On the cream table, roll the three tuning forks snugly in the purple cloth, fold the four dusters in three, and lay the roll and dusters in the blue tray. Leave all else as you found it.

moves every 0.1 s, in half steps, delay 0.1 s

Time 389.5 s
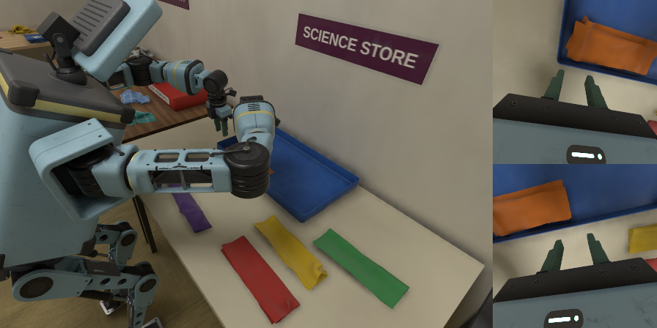C538 R509651442507600505561499421044e501595363 L476651491506600505561500421039e400596512

B495477500
B494475500
B493473500
B493471499
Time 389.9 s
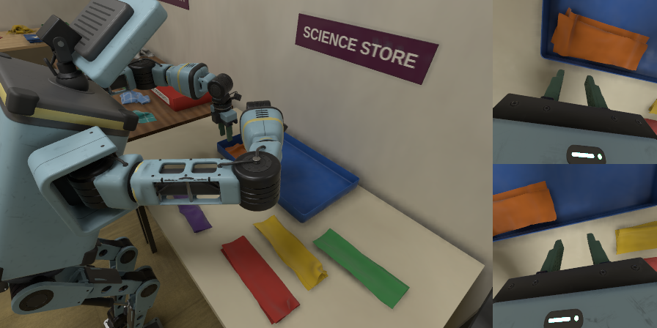C538 R514651432507600505561499421044e506595353 L482651481506600505561500421039e405596503

B493469499
B493467499
B492465500
B491464500
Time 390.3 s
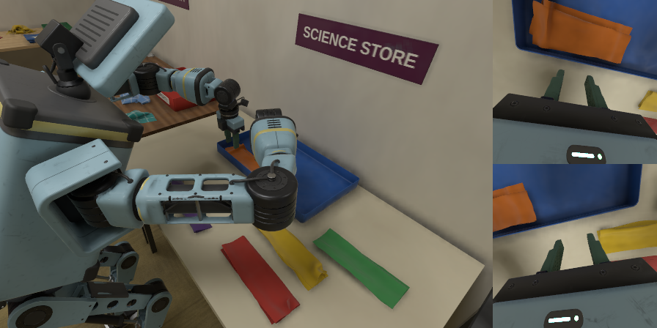C538 R521651419507600505561499421044e513595340 L489651469506600505561500421039e412596490

B491463500
B491462499
B491461499
B491460499
